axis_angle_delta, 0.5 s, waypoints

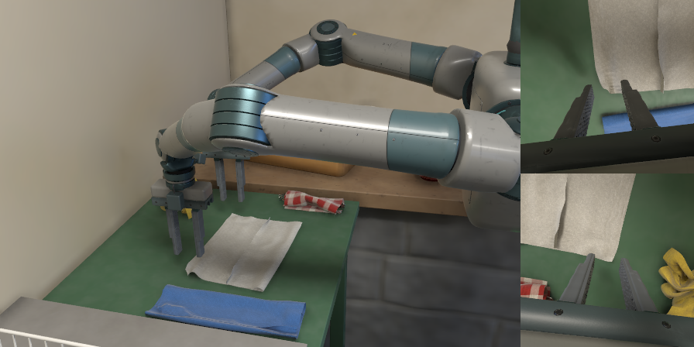R 705 -163 70, -2 0 -100, 100 1 -2, 40. L 719 104 58, -2 0 -100, -100 0 2, 45. Base. Camera 241 1066 694, 27 -88 -39, -96 -28 -4

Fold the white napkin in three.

right position: 0.5 -0.2 -5.4
left position: 0.4 0.3 -4.2; gripper: 4.1
base: 0.0 0.0 0.0
